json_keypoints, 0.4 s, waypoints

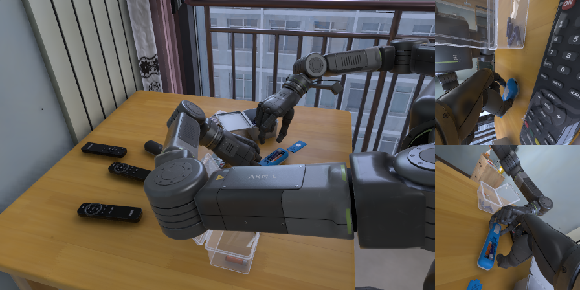R 452 -30 68, 4 37 -93, 8 93 37, 42, tips 15 7 122, 15 84 119, 6 44 74, -9 40 66, -21 39 60. L 453 48 18, -6 -64 -76, 100 -9 0, 13, tips 12 -33 122, 14 -78 123, 7 -45 63, -10 -43 56, -22 -42 51. Base. Camera 51 587 573, 57 -59 -58, -74 -67 -5
{"right": {"points": [448.1, -73.5, 179.9, 450.0, -58.4, 56.9, 454.8, -0.8, 79.7], "thumb": [15.1, 6.7, 121.7], "index": [15.3, 84.2, 119.3], "middle": [6.0, 43.6, 74.4], "ring": [-9.5, 40.1, 66.2], "little": [-21.1, 39.1, 59.9]}, "left": {"points": [460.2, 125.0, 109.2, 469.7, 46.3, 17.6, 436.7, 49.2, 17.7], "thumb": [12.5, -33.4, 122.1], "index": [13.5, -78.3, 123.4], "middle": [6.7, -44.7, 63.2], "ring": [-10.0, -43.5, 55.8], "little": [-21.7, -41.7, 50.8]}, "base": [0.0, 0.0, 0.000]}

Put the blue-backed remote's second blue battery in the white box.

{"right": {"points": [456.6, -69.2, 177.5, 454.1, -50.3, 57.6, 446.5, -15.4, 69.1], "thumb": [16.6, 25.7, 106.0], "index": [16.6, 67.9, 107.7], "middle": [6.0, 43.6, 74.6], "little": [-20.7, 39.5, 59.7]}, "left": {"points": [457.8, 123.5, 103.2, 460.2, 45.8, 11.3, 440.2, 47.6, 11.4], "thumb": [21.7, -76.6, 95.7], "index": [24.7, -20.7, 96.4], "middle": [6.8, -44.7, 63.6], "ring": [-10.4, -42.9, 55.8], "little": [-21.3, -41.4, 51.1]}}
